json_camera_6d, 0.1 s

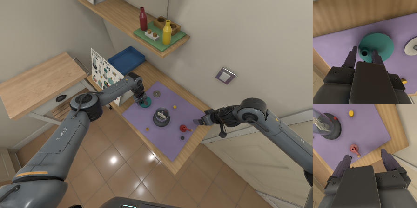R 282 87 644, -14 16 98, 89 -40 19, 94. L -124 -11 867, 0 43 90, 90 -40 20, 47. Base. Camera 1684, 0 -43 -90
{"right": {"position": [0.282, 0.087, 0.644], "rotation": [-0.424, -0.901, 0.087, 0.895, -0.403, 0.191], "gripper": 0.094}, "left": {"position": [-0.124, -0.011, 0.867], "rotation": [-0.446, -0.807, 0.387, 0.895, -0.401, 0.195], "gripper": 0.047}, "base": [0.000, 0.000, 0.000]}

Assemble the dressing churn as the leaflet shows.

{"right": {"position": [0.282, 0.088, 0.644], "rotation": [-0.424, -0.901, 0.087, 0.895, -0.403, 0.191], "gripper": 0.094}, "left": {"position": [-0.124, -0.011, 0.867], "rotation": [-0.453, -0.803, 0.386, 0.891, -0.408, 0.199], "gripper": 0.007}, "base": [0.000, 0.000, 0.000]}
